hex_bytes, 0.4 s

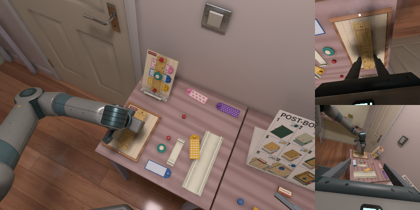R 249 619 5, -57 38 73, 69 -26 67, 128. L -90 919 377, 16 94 31, -89 0 46, 46. Base. Camera 1735, 0 89 45, 100 0 0

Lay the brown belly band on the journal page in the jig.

80080080080080080000082680786C800800800ADD800800800
